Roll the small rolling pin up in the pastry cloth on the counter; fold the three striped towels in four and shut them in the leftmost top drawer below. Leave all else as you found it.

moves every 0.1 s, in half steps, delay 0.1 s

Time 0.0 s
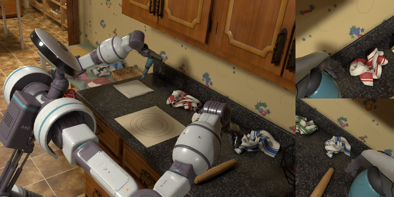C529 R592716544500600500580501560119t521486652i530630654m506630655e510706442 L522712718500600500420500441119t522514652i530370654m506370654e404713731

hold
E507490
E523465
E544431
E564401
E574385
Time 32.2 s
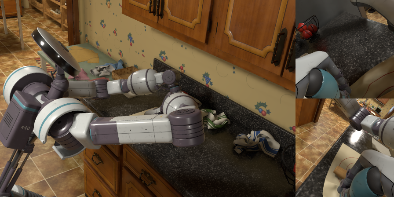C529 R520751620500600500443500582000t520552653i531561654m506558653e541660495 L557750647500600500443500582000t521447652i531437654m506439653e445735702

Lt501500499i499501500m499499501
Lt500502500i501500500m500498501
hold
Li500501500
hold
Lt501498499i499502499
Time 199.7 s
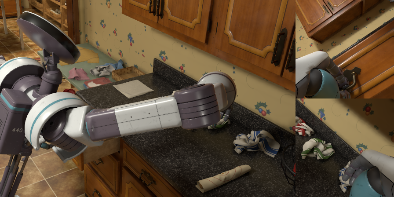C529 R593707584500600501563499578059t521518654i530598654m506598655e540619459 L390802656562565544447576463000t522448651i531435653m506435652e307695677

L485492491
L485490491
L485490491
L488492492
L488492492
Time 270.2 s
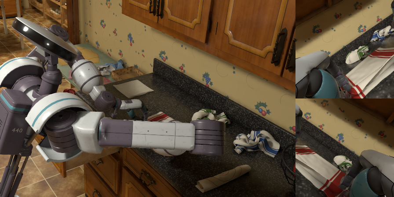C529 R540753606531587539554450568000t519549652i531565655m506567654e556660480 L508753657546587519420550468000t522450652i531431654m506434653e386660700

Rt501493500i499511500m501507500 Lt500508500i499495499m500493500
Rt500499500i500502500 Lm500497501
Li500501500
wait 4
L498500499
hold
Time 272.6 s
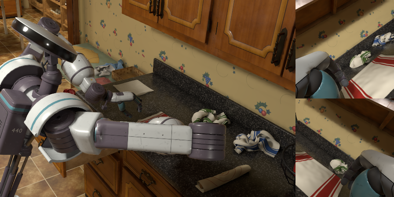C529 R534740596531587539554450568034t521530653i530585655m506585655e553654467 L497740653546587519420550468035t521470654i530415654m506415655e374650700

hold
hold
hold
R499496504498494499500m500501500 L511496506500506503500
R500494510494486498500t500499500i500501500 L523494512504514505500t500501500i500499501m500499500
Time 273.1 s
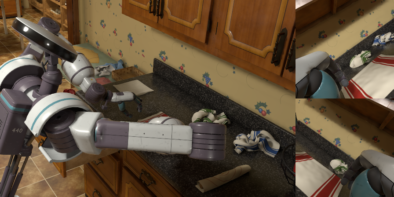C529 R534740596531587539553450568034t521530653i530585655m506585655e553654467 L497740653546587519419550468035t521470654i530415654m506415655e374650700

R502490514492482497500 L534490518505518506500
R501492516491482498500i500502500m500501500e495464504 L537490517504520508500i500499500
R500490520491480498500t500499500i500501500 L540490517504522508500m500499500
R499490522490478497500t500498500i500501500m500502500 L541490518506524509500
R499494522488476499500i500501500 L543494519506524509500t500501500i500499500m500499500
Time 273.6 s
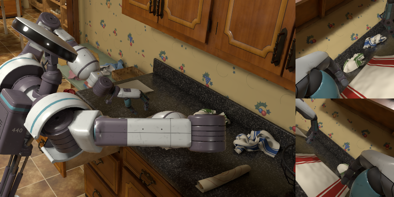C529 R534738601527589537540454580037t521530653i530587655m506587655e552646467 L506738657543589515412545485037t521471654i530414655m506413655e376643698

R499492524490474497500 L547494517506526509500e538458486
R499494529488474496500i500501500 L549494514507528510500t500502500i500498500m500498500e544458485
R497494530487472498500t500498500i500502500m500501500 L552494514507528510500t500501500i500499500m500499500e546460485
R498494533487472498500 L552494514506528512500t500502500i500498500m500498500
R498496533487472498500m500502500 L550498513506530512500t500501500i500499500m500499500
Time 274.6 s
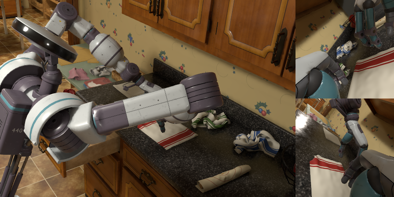C529 R532737616516595527492474596044t521526653i530590655m506591655e548623487 L531737663531595507411526537044t521474654i530410655m506410654e401626690

R493508542488476499500e491480566 L552504497506526509500
R496508539490480497500e500500547 L546508495504522508500e546524495
R497506530492486497500e508516526 L535506496504516505500e529534501
R496504522496490499500e512524511 L524508498505510504500e514538508
R496506519496490499500e512528507 L521504495503510502500e513536510
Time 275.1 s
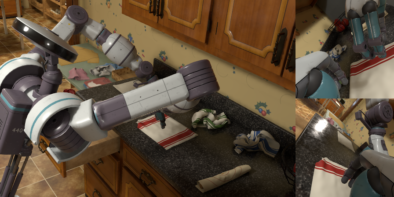C529 R531738625514597522475483595044t521526653i530590655m506591655e546619501 L542738662525597506418518554045t521475654i530409655m506409655e415628687

R496506519496490499500e512530507 L521504495502510504500e513536510
R497508520496490499500e514534508 L524506495502510504500e514538505
R498510523496486499500e514538511 L528512496502512504500e517548508
R498512526494484498500e516544512 L529514494504516505500e518560509
R495516526491484498500e518552516 L530516493504516505500e520570510
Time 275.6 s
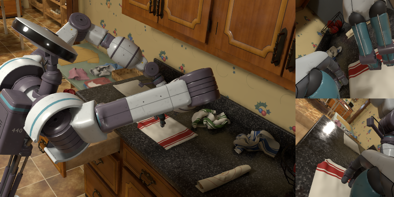C529 R530740631513597519464487593044t521526653i530590655m506591655e549627504 L548740661522597507424513563045t521475654i530409655m506409655e419638688

R494520525491480498500e519564514 L528520493505518506500e517584510
R493522522491478498500e519570514 L523524492504520508500e518598509
R495530516494482498500e515560514 L515530496505516506500e515592506
R497534510496490499500e510548513 L510536497502510504500e508576503
R496542505e508544509 L502542497502506501500e503562502
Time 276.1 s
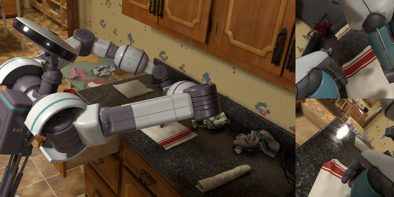C529 R529746637512598514450494586045t521526653i530590655m506591655e554642508 L554746660517598508434505575045t521475654i530409655m506409655e424660691

R497548500500498500500e508544506 L501548496e502554501
R498536499e506530502 L500534497e500534500
Re502510501
hold
hold
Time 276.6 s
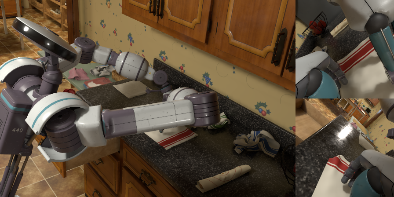C529 R528754637512598513449495586045t521526653i530590655m506591655e555650510 L555754659517598508435505576045t521475654i530409655m506409655e424670691

hold
hold
R502502501
hold
R502500501
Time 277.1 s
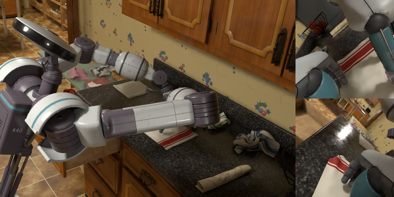C529 R528754637512598513449495586045t521526653i530590655m506591655e555650510 L554754659517598508435505576045t521475654i530409655m506409655e424671691

L500500500
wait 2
R500504500 L500504500
R500512500 L501512498
R500520500 L500518500
R502522501 L499518502
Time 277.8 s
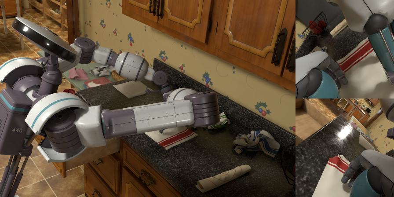C529 R528755637512598513449495586045t521526653i530590655m506591655e555650510 L554755659517598508435505576045t521475654i530409655m506409655e424671691

R502518501 L499510502
hold
Lt501501500
hold
Rt501499501
R502500501t501503501i500496500m500496500e504516488 L502506501t501497500i500504500m500503500
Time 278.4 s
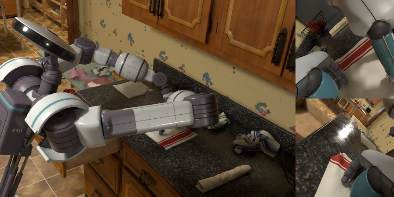C529 R528758637512598513449495586045t521526653i530590655m506591655e555652511 L554756659517598508435505576045t520474653i530409655m506409655e425671691

R502492501t501505500i500494500m500494500 L503498502t501495500i500505500m500505500e496512502
R503482500t501506500 L503488502i500505500m500505500
R502472501t500506500i500494500m500494500 L502478501t500496500i500506500m500505500
R500466500t500504500i500494500m500494500 L500468500t500497500i500505500m500505500
R498468499t500505500i500494500m500494500 L498470499t500497500i500506500m500505500
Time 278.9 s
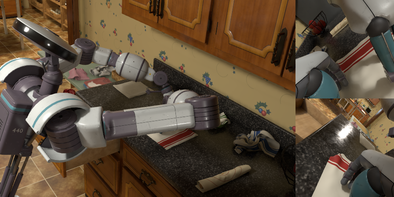C529 R529755637512598513449495586033t522532653i530584655m506585655e556653509 L555754660517598508435505576034t521469653i530415655m506415655e424671691

R498470499t500505500i500494500m500494500 L498470499t500496500i500506500m500505500e500472500
R500470500t500505500i500494500m500494500 L500470500t500496500i500506500m500505500e501466498
R502472501t500505500i500494500m500494500 L503472500t500496500i500506500m500505500e500468497
R502474501t500505500i500494500m500494500 L500476500t500496500i500506500m500505500e501480498
R500482500t500505500i500494500m500494500 L500484500t500496500i500506500m500505500
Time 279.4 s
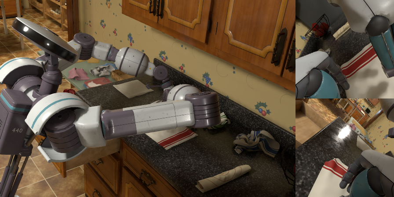C529 R529747637512598513449495586016t522539654i530574655m506575655e555649507 L555746659517598508435505576020t521464653i530424655m506423655e424664691

Rt500505500i500494500m500494500 Lt500496500i500506500m500506500
R500498500t500506500i500494500m500494500 Lt500495500i500506500m500506500
Rt500506500m500495500 Lt500495500i500506500m500506500
Rt500506499i500497499m500497499 Lt500495500m500506500
Rt500505499 Li500497500m500498500
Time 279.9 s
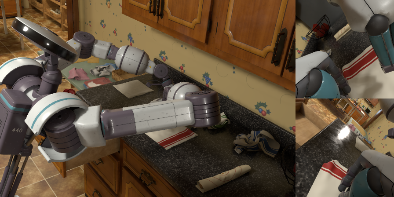C529 R528745637512598513449495586000t522546654i530566655m506567655e555648506 L555744659517598508435505576007t522458653i530433655m506431655e424663691

Rt500502500i500500499m500501500 L498500499500498500500i500494500
R498502499i500501500 L498500499501496498500t500498500i500496500m500497500
R498504499498500499500t500496500i500504500m500506500 L498502499504494498500t500502500i500496500m500496500
R498504499t499500500i500501500m500501500 L498504499504494498500t499500500i500499500m500499500
R498506499498500499500t500497500i500503500m500504500 L500506497504494498500t500504500i500496500m500496500
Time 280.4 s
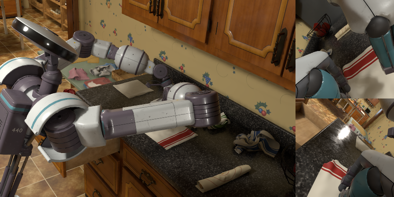C529 R528745637512598513449495586000t522549654i530567655m506567655e555647507 L554744659517598510433505574004t522454653i530430655m506430655e423662691

R497508498t500499500i500501500m500501500 L498508499504492498500t500501500i500499500m500500499
R498512499498500499500t500495500i500504500m500505500 L498510499505492496500t500504500i500497500m500497500
R498514499t500499500i499500500m499500500 L500512497505492496500t500501500i500500499m500499500e497492500
R498516499498500499500t500497500i500503500m500503500 L500516497507492498500t500503500i500496499m500496500e500496500
R498518499497500498500t500499500i500501500m500501500 L498518499507490498500t501500500i500499500m500499500e500498500
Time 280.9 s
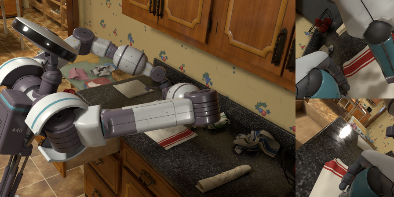C529 R528747637513598512449497586006t521545654i530571655m506571655e555647508 L554746659519597515428503570011t521458653i530427655m506426655e423658691

R500518500t500496500i500504500m500504500e500506510 L501516498505492496500t500503500i500496500m500496500e500500500
R499518502498502499500t500499500i500501500m500501500e502514504 L500514500504492498500t500501500i500499500m500499500e500502500
R497522500t500497500i500503500m500503500e503522502 L500518497504494498500t500505500i500496500m500496500e499508502
R500518500t500494500i500506500m500506500e503518502 L500516497504496498500t500507500i500493500m500494500e500508500
R500518500t500491500i500509500m500509500e503516502 L500518500t500510500i500490500m500490500e500510500
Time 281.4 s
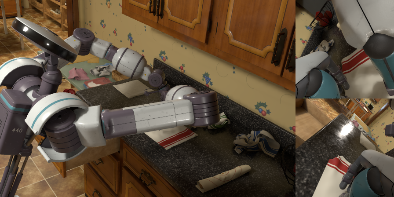C529 R527752636514598510449499586011t521542653i530573655m506574654e555650510 L554751659519596520424502564017t521461653i530423654m506423654e423658691

R500518500t500489500i500511500m500510500e503516502 L500518500t500511500i500489500m500489500e503514500
R500516500t500489500i500511500m500511500 L500516500500498500500t500509500i500492500m500492500
Rt500491500i500509500m500509500 L500506500t500505500
Rm500505500
R498500499
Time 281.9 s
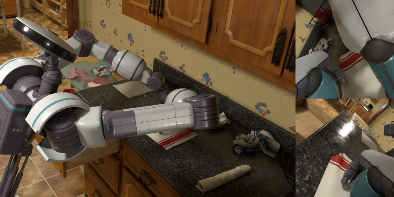C529 R528756637515598510449499586041t521528654i530589655m506589654e556653510 L554754659520596522423501563044t521474653i530410654m506410654e424660691

hold
hold
R500504500 L502504501
R500510500 L502510501
R500518500 L502516501
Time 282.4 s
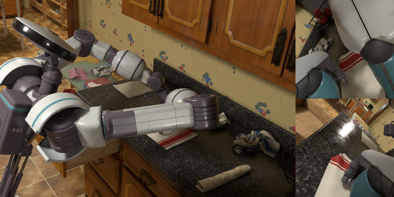C529 R528756636515598510449499586045t521525653i530591655m506591654e556653510 L554754659519596522423501563045t521475653i530410654m506410654e424660691

R502522501 L502518501
R502520501 L500516503
R503518500
R503514500t501500500 L500512503
R503512500 Li501499501
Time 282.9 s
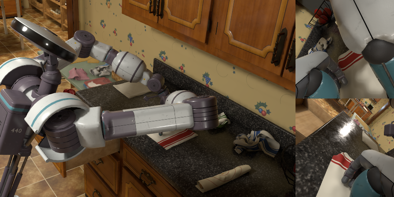C529 R527758637515598511449498586045t520525653i530590654m506591654e556655511 L554756659520596521423502563045t521475653i529410654m506410654e424662690

hold
R503510500t502500500 Li501498501
Ri500502501 L500510503
hold
R503508500t502501500i501502501 Li501497501
hold
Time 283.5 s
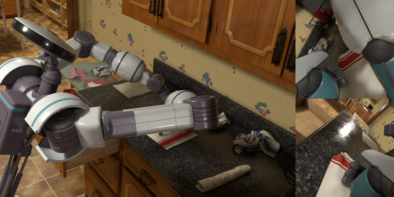C529 R527758637514598511449498586045t521525653i530590655m506591654e556655511 L554756659520596521422503563045t521475653i529410654m506410654e424662691

Rt501503500i500498500m500497500 Lt500497500i501501501m500503500
Rt500505500i500494500m500495500 L499508502t500494500i500505500m500505500
R501510498m500495500
Rt500505500i500494500m500495500 L500510503t500495500i500507500m500505500
Rt500505500i500493500m500495500 L500510503t500496500m500505500
Rm500495500 Lt500496500i501507500m500505500
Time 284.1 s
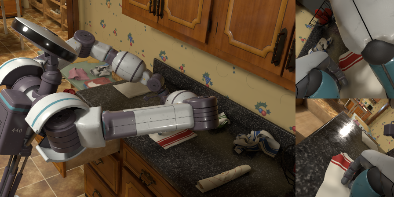C529 R527758637514598511449498586036t522530653i530587655m506585654e556655511 L554756659520596521423503563035t521469653i529413655m506415654e424662691

Rt500505500i500492499m500495500 Lt500496500i501508499m500505500
R503510500t500504500i500492499m500495500 Lt500496500i501509499m500505500
Rt500504500i500492499m500495500 Lt500496500i500508499m500505500
Rt500505500m500495500 Lt500496500i500507500m500505500
Rt500505500i500495500m500495500 Lt500496500i500506500m500505500
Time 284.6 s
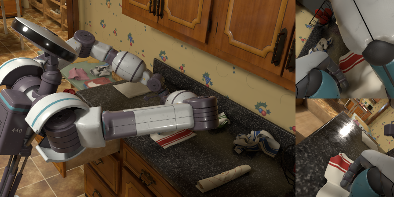C529 R527758637514598511449498586021t522536653i529578655m506577655e556655511 L555756659520596521422503563021t522463653i530420655m506423655e424662691

Rt500505500i500495500m500495500 Lt500496500i500507500m500505500
Rt500505500i500495500m500495500 Lt500495500i500508499m500505500
Rt500505500i501494500m500495500 Lt500495500i500509499m500505500
Rt500506500i501494500m500495500 Lt499495500i500509499m500505500
Rt500506500i500494500m500494500 Lt499495500i500507499m500505500
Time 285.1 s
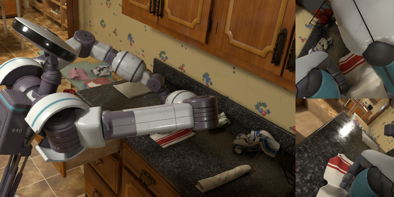C529 R527758637514598511449498586008t522543654i529572655m506569655e556654511 L554756659520596521422503563008t522457653i529427655m506431655e424662691

R502512497t500506500i500493500m500494500 Lt500495500i500508499m500506500
Rt500507499i500492499m500494499 L499510504t500494500i501508499m500506500
R502512497t500505499i500495499m500498499 Lt500493499
Rt502516495i499489496m500494497 Li500507498m501504498
R501510498t503528490i499481492m501490495 L499512502t502479493i499515495m501508496
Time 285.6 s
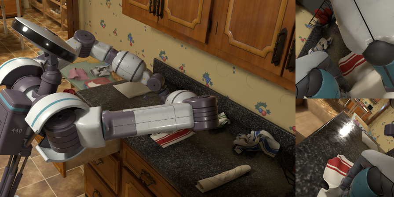C529 R527758637514598511449498586000t521545655i530566656m506564655e556654511 L554756659520596521422502563000t521454655i530433656m505437656e424661690

Rt505538483i499474488m501486493 Lt503467487i498523491m501512494
Rt505537484 Lt504462483i498526488m501514493
Ri498476489 Li497525488
R503510500m503490495 L500512503i494523489m501508495
L502510504
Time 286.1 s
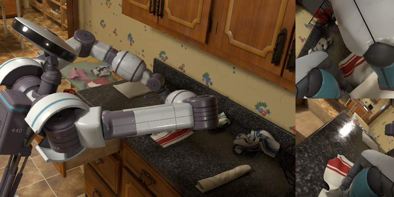C529 R527758637515598510449498586000t519548654i529565655m503560654e556654511 L554756659520596521422502563000t521450654i533436655m505443653e424661690

hold
hold
hold
R501500498e503512492 L500500503e492514504
R501488498 L500488503e492506504
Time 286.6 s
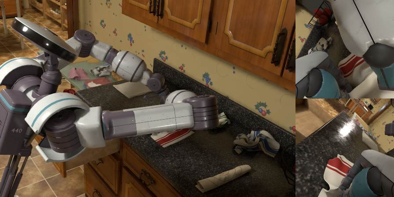C529 R527758637515598510449499586000t520548654i529565655m503560654e556654511 L554756659520596522423502563000t520449653i532436655m505444652e424661690

R501476498 L502478504
R500466500t505533486i499477490m503491495 L502466501
R498464496t504527490i499481493m503494497 L497464500
R498460499t504525491i499483493 L499462502
R500458500t503519494i500487495m502495498 L500460503
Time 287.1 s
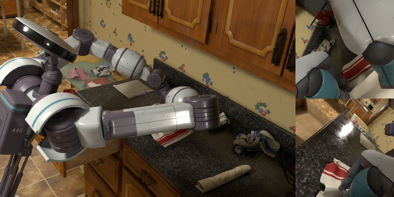C529 R528752636515598510449499586000t520548654i529565655m504560654e556652508 L554750659520596522423501563000t520448653i532436656m505444652e422659691

R500458500t504523492i501485494m501494497 L502458501e490488503
R498456499t504526491i499482493m501492496 L502456501e490488503
R498454499t503525491i499483493m501492496 L499454502
R497452498t503519494i500486495m501494497 L500450500
R497452498t503521492i500485494 L500452500
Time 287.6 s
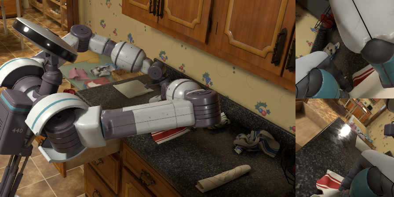C529 R528739636515598510449499586000t520548654i530564655m505561655e555647506 L554737659520596522423501563000t520448653i532436656m505444652e420654691

R497454498t503525491i498483493m501492496 L500454500
R498458499t504528489i499481492m501491495 L500454500
R498458499t504531488i500479491m501490495 L500456500e493484500
R497460498t505534486i500476490m501489494 L499458502e492490501
R497462498t506537483i500474488m502488493 L497462500
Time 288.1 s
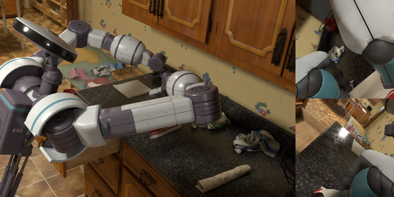C529 R527727636515598510449499586000t520548654i528565655m505561655e554642503 L554726658519596522423501563000t520448653i532436656m505444652e418648691

R497464498m502488493 L497466500
R498468496 L500468500
R498474496t505537484 L502470501
R498486499 L502482501
R500494500
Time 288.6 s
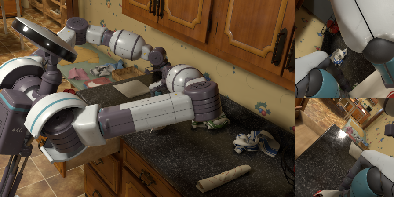C529 R527719636515598510449499586000t520549654i529564655m506562655e553638501 L553717658519596522423501563000t520448653i532436656m505444652e417644691

hold
hold
hold
R498500499
hold
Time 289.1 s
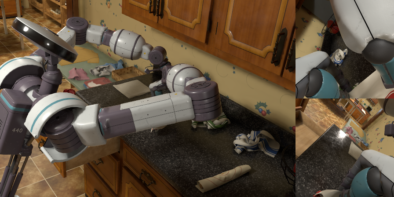C529 R527719636515598510449499586000t520549654i529564655m506562655e553637501 L553717658519596521423501563000t520448653i532436656m505444652e417644691

hold
hold
hold
hold
hold
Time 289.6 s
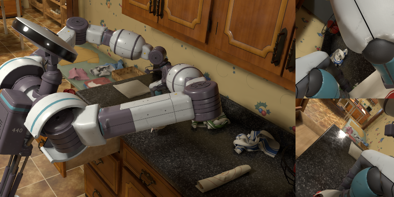C529 R527719636515598510449499586000t520549654i529564655m506562655e553637501 L553717658519596521423501563000t520448653i532436656m505444652e417644691

hold
hold
hold
hold
hold
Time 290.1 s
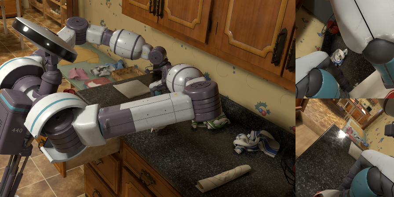C529 R527719636515598510449499586000t520549654i529564655m506562655e553637501 L553717658519596521423501563000t520448653i532436656m505444652e417644691

hold
hold
hold
hold
hold
hold
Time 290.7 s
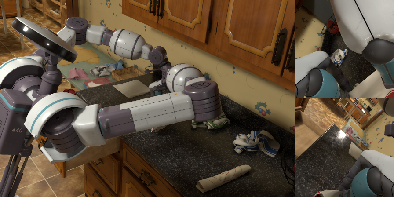C529 R527719636515598510449499586000t520549654i529564655m506562655e553637501 L553717658519596521423501563000t520448653i532436656m505444652e417644691

B497503500
B493507500
B487512500
B482516500
B477521500
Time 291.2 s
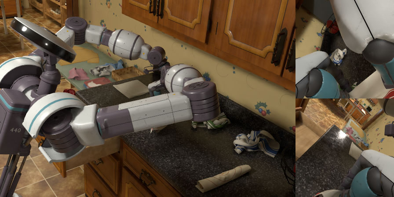C529 R524719636514598510449499586000t520549654i529564655m506562655e549637502 L551718658519596522423501563000t520448653i532436656m505444652e413644691

B472525500
B468529500
B465532500
B463534501
B461536501
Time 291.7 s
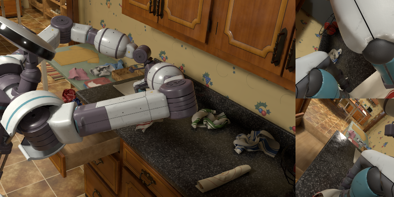C529 R504719638514598510449499586000t520549654i529564655m506562655e530637504 L530717660519596522423501563000t520448653i532436656m505444652e394644693

B459538500
B457540500
B456540500
B456540500
B458539500
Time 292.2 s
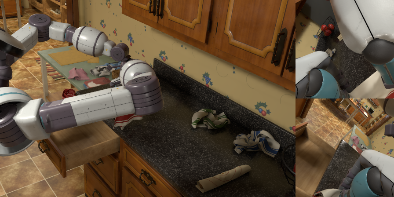C529 R475719642515598510449499586000t520549654i529564655m506562655e501637507 L501717664519596521422501563000t520448653i532436656m505444652e364644696

L502500501 B459537500
B461535501
B464533500
B467530500
B471527500
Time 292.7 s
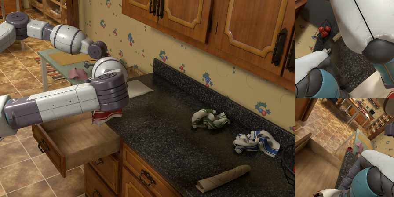C529 R449719644515598510449499586000t520549654i529564655m506562655e473637510 L475717666519596522422501563000t520448653i532436656m505444652e336644699

B475523501
B480519500
B485514500
B490509500
B495505500
